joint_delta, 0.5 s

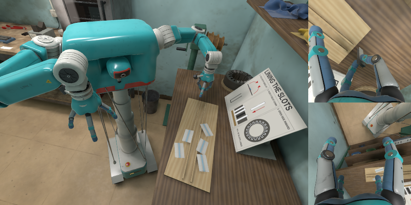R joints 84 43 -53 107 97 -107 -8, 401 -124 1185, 0 0 -100, 0 100 0, 126, tips 0 -73 123, 72 0 123, 0 72 123, -72 0 123. L joints -50 66 37 134 -104 87 -117, 165 506 997, 4 -4 -100, -66 -75 0, 7, tips 0 10 123, 94 0 110, 0 -10 123, -91 0 113. Torso joints 558. Base. Camera 767 -35 1605, -66 24 -71, 31 95 3

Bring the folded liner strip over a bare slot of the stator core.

R500500500499500500500500t500500500i500500500m500500500r500500500 L494473579435517573481504t500502500i502500499m500499500r495500496 B500500500
